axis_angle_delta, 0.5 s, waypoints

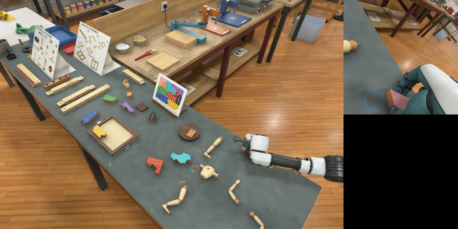R 458 -561 903, -1 -2 -100, -21 -98 2, 22, tips 15 27 124, 24 62 125, 6 66 125, -10 40 66, -21 39 59. Base. Camera 854 164 1887, 1 -71 -71, -100 -1 0

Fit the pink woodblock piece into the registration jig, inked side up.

position: 0.0 0.3 3.1; gripper: 0.5; thumb: 0.2 1.8 -0.6; index: -0.1 -1.0 -0.3; middle: 0.0 -0.9 -0.3; ring: 0.0 0.0 -0.5; little: 0.1 0.1 -0.4
base: 0.1 0.0 -0.1
